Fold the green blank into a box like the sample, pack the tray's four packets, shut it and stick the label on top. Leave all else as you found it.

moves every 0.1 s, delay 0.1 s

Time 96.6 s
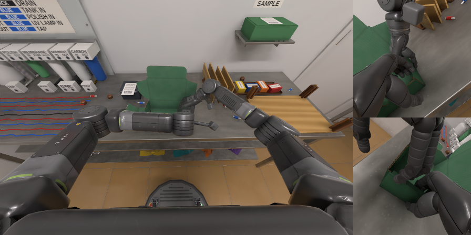C554 R515638356496600500400496495006t514537624i521557625m504558625r487557621l472558609e587591300 L515624332502599513486513402057t515489624i521418625m504418624r488417622l473417611e431583305 E499551

hold
hold
Rt502507498i500495498m500497499l500499500 L498508499e498498501
Rt504519493i499489495m501494497r501497499 L497497499
Rt505531485i499483492m501491495r501495498l500498499 L494491501
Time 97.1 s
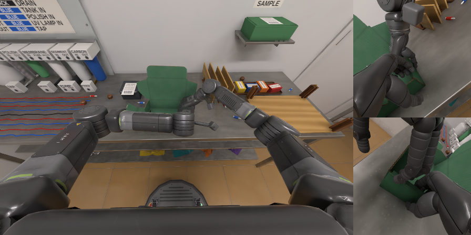C554 R514638356496600500400496495006t515537624i521557625m504558625r487557621l472557609e587591300 L515623332502599512485512402057t515489624i521418625m504417625r488417622l473417611e432583305 E499551

R502500500t505533483i499481491m501491495 L490488502496501499500m500492501
R512500497m500491496 L484488502499500498500m500502498
R522500493 L479493501500500498500t500497500i500501500m500487496r500495500l499492498
R527500486l500499500 L477496502500500498500t501484499i500507500m500492498r500496500l500494498
R524500483t501526488i493486494m500494497r500497499l500499500 L478497502500500497500t500501500i500499500m500502498r500501500l500499499
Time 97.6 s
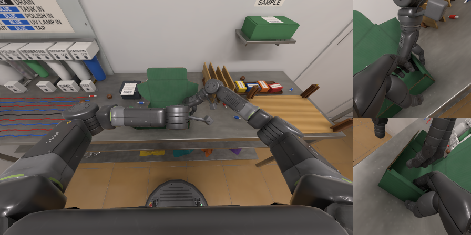C554 R518638354496600500400496495003t518538623i527555624m504556624r488556620l473556609e591590297 L509619331503600508485509401062t515489624i521418625m504406627r488415622l473415610e425580303 E499551

R515499487t500509497i497495498m500498499r500499500 L477497503501500497500m500509499r500503500e473496492
R505498494500501500500t500499500i501500500m501500500r500501500l500501500 L477498502501500498500i500495500m500514499r500502500l500501500e474495492
R499497499500501499500i502500500m500501500l500502500 L476497503501500498500t500504500
R498496500500502499500i501499500m500500499l500501500 L477497503500500498500
R499495500t499501500i501500500m500501500r500501500l500501500 L477498503500500497500
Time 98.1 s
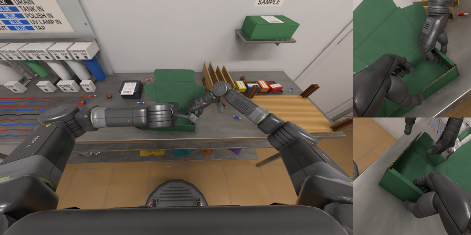C554 R525637350497600500400497496007t518535624i527558625m504557624r488557620l473557609e597591293 L498617333507599509485510402059t515489624i521416626m504414625r488416622l473414609e412578299 E499551

R499492499500501499500t499497500i500503500m500503501r500504500l499505500 L477498503501500497500
R499474496t498490500i498510500m500510501r500510501l500508500 L477497502
R497456493t497495500i497506500m500504501r500504501l500506500 L477497502501500498500
R493451493501501499500t498494500i498507500m500507500r500506501l500508500 L477497503501500498500
R487462494500502499500t499498500i497503500m500503500 L477498503501499497500t500501500i500499500m500499500r500499500l500499500e477493484
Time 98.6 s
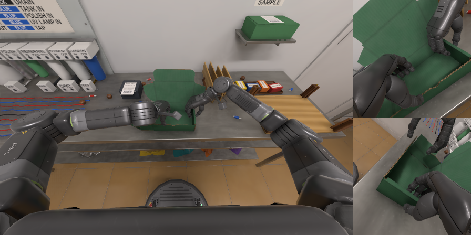C554 R524628349498600500400498498021t516528624i526565625m504564625r488564621l473564609e599587294 L487616334511599510486512402059t515490624i521416626m504416625r488416622l473414609e400577292 E499551

R479478497500503500500t500493500i497508500m500509500r500509500l500510500 L477498503
R472491501500503500500t500497500i497503500m500503500r500503500l500503500 L477497503500500498500
R468501502499504500500t500493500i498507500m500507500r500507500l500506500e480499512 L478497503501500497500
R468504503500504500500t500497500i499503500m500503500r500503500l500502500 L478497503501500497500t500501500
R474516502500503500500t500492500i500508500m500508500r500508500l500508500 L477498502501500497500
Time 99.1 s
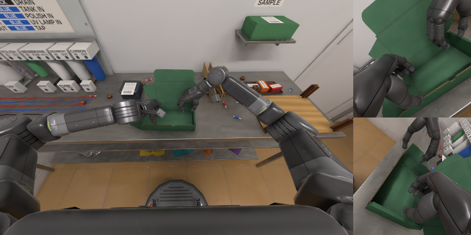C554 R514618348499600500400499503035t515522624i521572625m504572625r488572622l473574609e594584299 L476616336515598512487514402060t515491624i521415626m504415625r488415622l473413609e389574283 E499551

R482530501500502500500t500490500i500509500m500509500r500509500l500510500 L477497502
R490543500i500507500r500508500 L477497503501500498500
R495548499501501500500l500503500 L479497503501500498500
R499540499l500501500 L478498503501500498500
R501527499 L478497503501499498500i500499500r500499500l500499500
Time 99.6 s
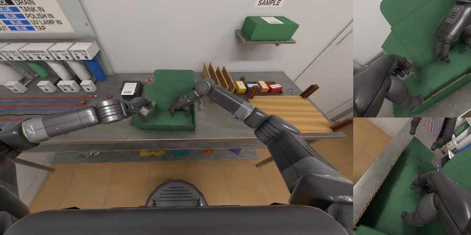C554 R505634349499600500400499506057t515511624i521583625m504583625r488583622l473585609e587591299 L465615338519597513487516402061t515491624i521415626m504415625r488415622l473413609e380571273 E499551

R501515500 L478497503501499497500
R502513499 L480497502
L486498502500500499500
Rt499503501
R503513499
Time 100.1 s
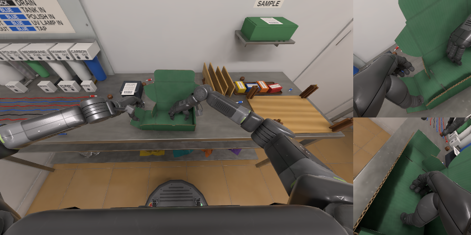C554 R505640350499600501400499507059t515509624i521583625m504582625r488583622l473586609e586593299 L455614340523596515489518402061t515491624i521415626m504415625r488414622l473412609e375568266 E499551

Ri500501501
Rt499504501m500502501
hold
L501500502
Rt498505500 L502501503
Rt499504500i500499500m500499500 L503501503
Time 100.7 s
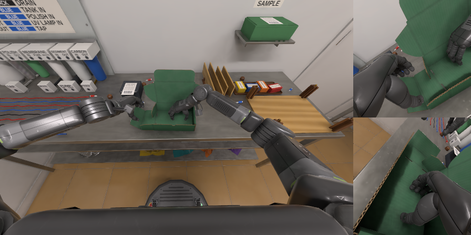C554 R504640350500600501400499507059t516509625i521582626m504583625r488583622l473586609e585593299 L454614340523596515489517402061t515491624i521415626m504415625r488414622l473412609e375568266 E499551

Rt500508500i500496500m500498500
Rt500511499i500495499m500497499 L501500502
Rm500498500
Rt500510500i500496500
R503514498t500507500i500498500m500501500 L499502505
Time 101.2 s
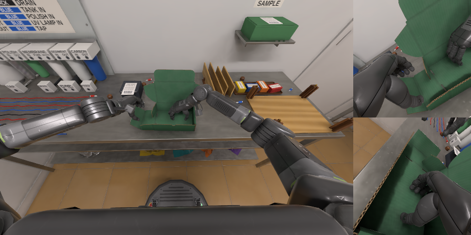C554 R505640350500600501400500507057t516509624i521582625m504581625r488583622l473586609e585593299 L455614341523596515489517402061t515491624i521415626m504415625r488414622l473412609e375568266 E499551

R503516498t499506500 L494512521501501499500
R503518498t499505500i500499500 L491526534501503499500e506506509
R503519498t499504500 L495539531497503501500e511509516
Ri500500501m500501501 L503542519494502502500
Rt500504501m500502501 L511532507494501502500
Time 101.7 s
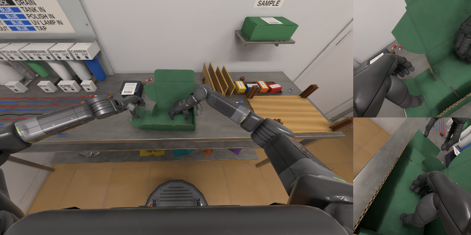C554 R504640350500600501400499507058t515508624i521581625m504581625r488583622l473586609e586593300 L452625351523597512485516402061t515491624i521415626m504415625r488414622l473412609e377570270 E499551

Ri500501501 L515518499496499503500
L517507495499498504500
L520501493500497504500
Rt499503500i500502500 L526497491501495506500
L532496490501493508500
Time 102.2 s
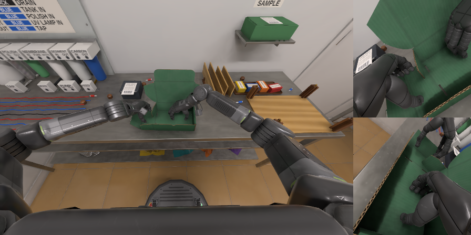C554 R504639350499600501400499507058t516508624i521581625m504581625r488583622l473586609e585593300 L460632349517598508487511401061t515491624i521415626m504415625r488414622l473412609e383576276 E499551

L536497494501493508500e530511528
L536498501501494508500
L531499510500494508500
L524500515500495507500
L518500517500496504500
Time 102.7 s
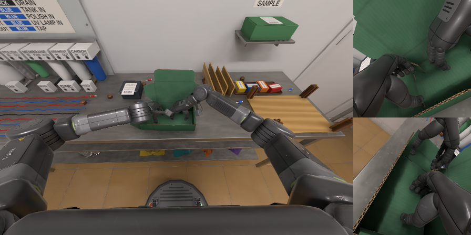C554 R504640350499600501400499507058t516508624i521581625m504581625r488583622l473586609e585593299 L475631349503599511498511401061t515491624i521415626m504415625r488414622l473412609e397581289 E499551

L511498512
L494489498
L477480483502501500500m500499500
L463474474504501500500e460484476
L459477472506500500500e457484469
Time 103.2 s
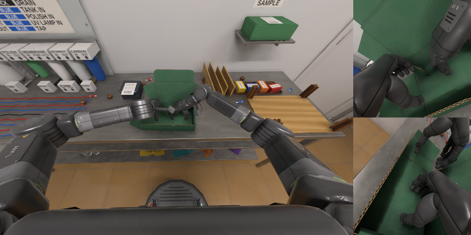C554 R504640350499600501400499507058t516508624i521581625m504582625r488583622l473586609e585593299 L473625347500599513499513401061t515491624i521415626m504415625r488414622l473412609e399580291 E499551

L461488474509500500500e460490464
L466503475511500500500e466499460
L477520481515500500500e477511464
L489530488518500499500
L496533495517500500500
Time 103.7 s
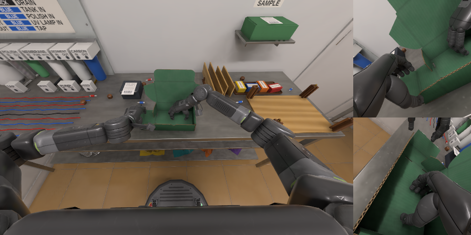C554 R504639350499600501400499507058t516508624i521581625m504581625r488583622l473586609e585593300 L457625336500594533499533406062t515491624i521415626m504415625r488414622l473412609e382577274 E499551

L498527502513500500500
L500516510508500500500
L501506517
L504497523
L508491526e508496516
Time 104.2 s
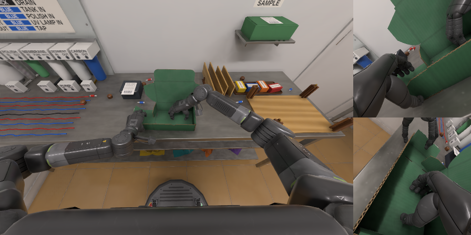C554 R504639350499600501400499507058t515508624i521581625m504581625r488583622l473586609e585593300 L456633339500588548499548412062t515492624i521415626m504415625r488414622l473412609e383586269 E499551

L515485526
L522481525
L528483521t501498500
L531489515
L533496507t502497500e525507522
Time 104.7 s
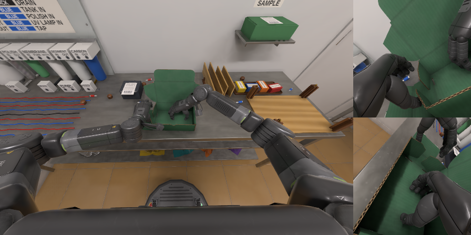C554 R504640350499600501400499507058t516508624i521581625m504581625r488583622l473586609e585593299 L465626350500588547499547412063t514493624i521415626m504415625r488414622l473412609e389585278 E499551

L532499500
L527500492
L521501486
L515501486t502501500
L508499491498500500500
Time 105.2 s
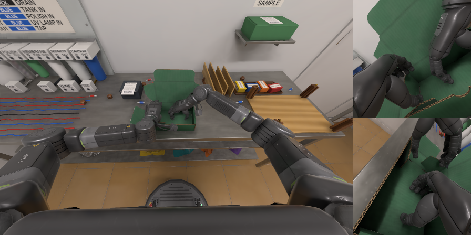C554 R504639350499600501400499507058t516508624i521581625m504581625r488583622l473586609e585593299 L478625347500588547499547412060t515490624i521415626m504415625r488414622l473412609e400590286 E499551

L491490506491500501500t502502501
L475482516483501501500t501501500r500502500l500502500
L467479514480502501500t500501500i500502500m500502500e474462500
L471484504481503500500t499499500
L481489498486502500500t499496500i500503500l500501500
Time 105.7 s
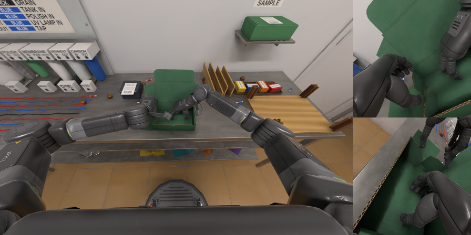C554 R504640350499600501400499507058t516508624i521581625m504581625r488583622l473586609e585593299 L470619348500596528497528404059t516490625i521416626m504416625r488416622l473414610e395582287 E499551

L490495498492501500500t499500500i499500500
Li500501500
hold
L500500502499500500500
hold
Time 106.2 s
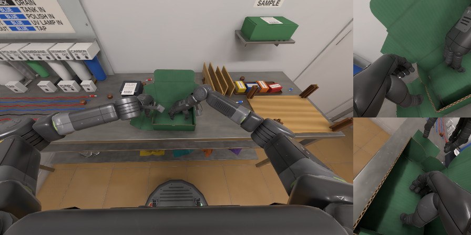C554 R504640350499600501400499507058t516508624i521581625m504581625r488583622l473586609e585593299 L467617347501598518496518402057t515489625i521417626m504417625r488416622l473415610e391576286 E499551

hold
L501501502
hold
L495501502500500498500t500503500i500497500m500497500r500497500l500497500
L475502502500499491500
R504520498 L453502502499498484500i500497500
L440502502499498480500
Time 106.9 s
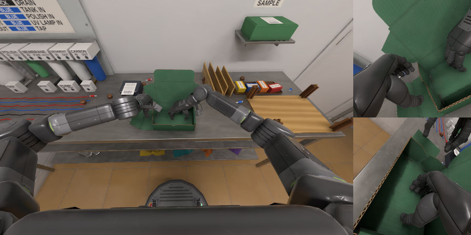C554 R504640350499600501400499507058t516508624i521581625m504582625r488583622l473586609e585593299 L463618347505598518497518402061t515491625i521415626m504414625r488414622l472412609e387576282 E499551

L439503502499498479500l500499500e461478442
L445509503499497480500e471479450
L452516505500496482500e481485461
L467529505500495485500
L484538505500495489500
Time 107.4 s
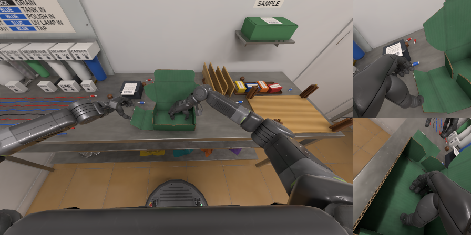C554 R504640351499600501400499507058t516508624i521581625m504581625r488583622l473586609e586593300 L437621347536591518507517402063t515492625i521414626m504414625r488413622l473412609e371568256 E499551

L510542503500496493500
L529536502
L534523501
L528511501
L522503501
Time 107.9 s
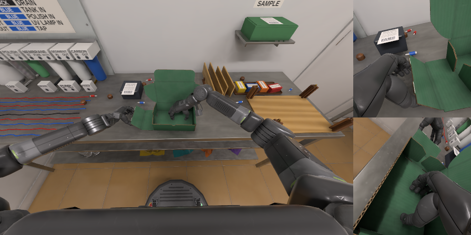C554 R504640351499600501400499507058t516508624i521581625m504581625r488583622l473586609e586593300 L441638348545587521514516402063t515492625i521414626m504414625r488413622l473412609e374578257 E499551

L518500501
L513493501501499500500
L510486500503499501500
L511480500505499502500t504501500
L514478500506499504500t506501500e501500503
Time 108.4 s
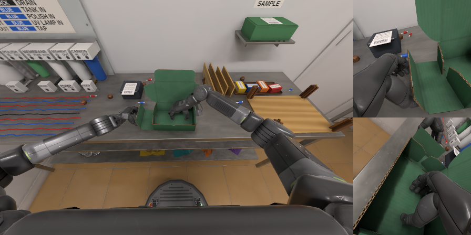C554 R505640351499600501400499507058t516507624i521580625m504581625r488583622l473586609e586593300 L448636348544587523515518403063t511492624i521414626m504414625r488413622l473412609e376582258 E499551

L518478500506500507500t507501500e503499509
L523478500505503509500t509502501e506500514
L529480501503506511500t511501501
L533485502500509513500t512502501
L537490502498512514500t513502501
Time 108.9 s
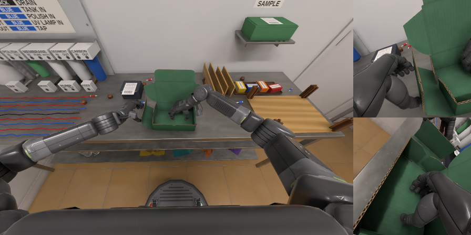C554 R505640351499600501400499507058t516507624i521581625m504581625r488583622l473586609e586593300 L455625348533589530509528404063t509492624i521414626m504414625r488413622l473412609e378581263 E499551

L537496502496514514500t513502501
L531499503494514513500t510502500
L522497504492515512500
L515497503490515511500t502500500
L513497502488514510500t502499500
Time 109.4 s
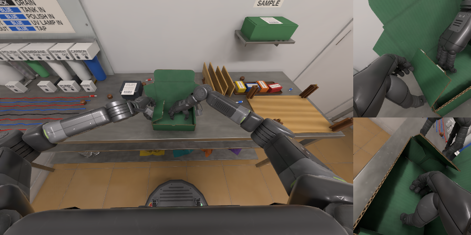C554 R504640350499600501400499507058t516508624i521581625m504581625r488583622l473586609e585593300 L468621348517597516481519404065t520494624i521414625m504414625r488413622l473412609e386579278 E499551

L511498503487513510500t502498500
L509499503486513510500t499498500
L507500503487513510500t497493500i500503500m500502500
L503501503490514509500t496499500i500501500m500500501
L500503503494517507500t497501500m500499501
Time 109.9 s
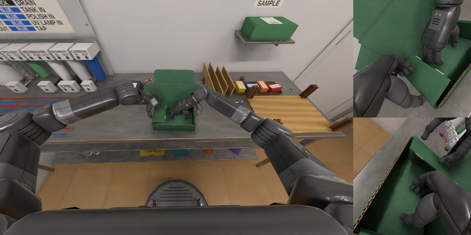C554 R504640350499600501400499507058t516508624i521581625m504581625r488583622l473586609e585593300 L472620348502600493458495409062t518492624i521414625m504414625r488413622l473412609e393572289 E499551

L496505502497520505500t499502500r500501500l499498499
L495506502499520502500m501498501e497495499
L495507502501519499500t500499500m501500501r500502500l500501500
L496508501504518495500i500501500l500501500
L497510501506517492500t500498500i500502500m500500501r500502500l500499499
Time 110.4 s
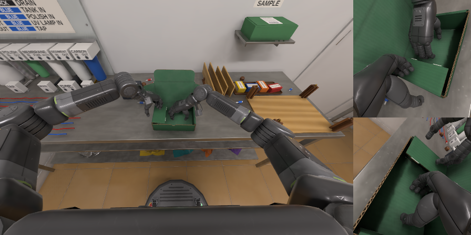C554 R504640350499600501400499507058t516508624i521581625m504581625r488583622l473586609e585593300 L470621348492599491432488427061t515492625i521415625m504416625r488414622l473414610e394569291 E499551

L497511501507517490500t500495500i500503500m500501500l499498499
L497510502507517490500t500489499i500506500m500502500r500503500l499499498
L497509502505518491500t501480497i500510499m500506499
L498507502503518493500t501481497i500511499m500507500r500504500l499502498
L499506501502519494500t499506501i500499500m500502501
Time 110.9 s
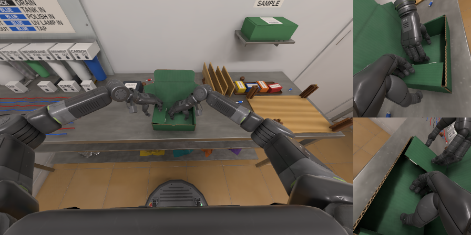C554 R504640351499600501400499507058t516508624i521581625m504581625r488583622l473586609e585593300 L470624349506600504413508451044t516480624i521422625m504419624r488418622l473417610e389573285 E499551

L500504501501520495500t499510502i500497500m501501501r500503500l500503500
L500504502500521496500t499510502i500497501m501501501r500503500l500503500
L501503503500521496500t500500501i500503500m500503500r500503500l500505500
L501504503501520496500t500496499i500502500m500500501r500504500
L501504502501518497500t501486498i500506499m500502500r500506500l500505500
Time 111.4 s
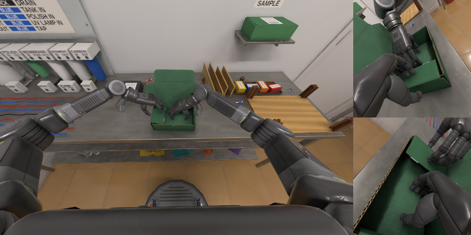C554 R504640350499600501400499507058t516508624i521581625m504581625r488583622l473586609e585593300 L471625349517599503403517483044t515482625i521424625m504423625r488422622l472422609e392578286 E499551

L503503504500512499500t502475494i500512498m500506499r500506500l500504500
L504501505500506501500t502476493i500513497m500508498l500503500
L504500505500501502500t501483495l500502500
L504500504t500483494i500510498m500505499r499502500l500502500
Lt499481494i500509499m500504500r499504500l500505500
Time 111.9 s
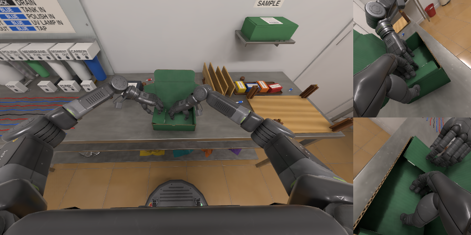C554 R504640350499600501400499507058t516507624i521581625m504581625r488583622l473586609e586593299 L471626349519598500402519501021t518468622i521434624m504431623r488429622l472427609e397580290 E499551

Lt499483494i499507499r500505500
Lt498489497i499503500m500500501
Lt497494498i500501500m500498501
Lt496498500i500498501m500497501
Lt496500500i500496501m500497501
